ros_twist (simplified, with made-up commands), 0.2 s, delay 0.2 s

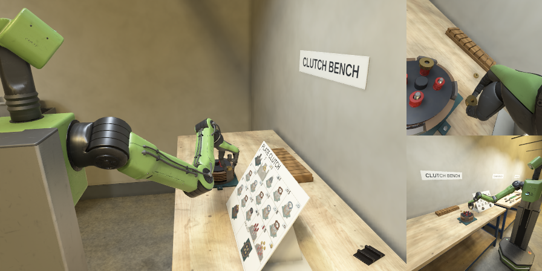R 547 -529 105, -1 -1 -100, 27 -96 0, 11, tips 15 30 124, 15 65 125, 7 45 63, -10 43 56. Base. Camera -617 -366 646, 95 -5 -32, -6 -100 -5

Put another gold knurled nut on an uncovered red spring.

twist: {linear: {x: 0.138, y: 0.041, z: 0.043}, angular: {x: -0.01, y: -0.04, z: 0.52}}
gripper: {position: 0.000}
thumb: {thumb_x: 0.000, thumb_y: 0.000, thumb_z: 0.000}
index: {index_x: 0.000, index_y: 0.000, index_z: 0.000}
middle: {middle_x: 0.000, middle_y: 0.000, middle_z: 0.000}
ring: {ring_x: 0.000, ring_y: 0.000, ring_z: 0.000}
cmd_vel: {linear: {x: 0.000, y: 0.000}, angular: {z: 0.00}}
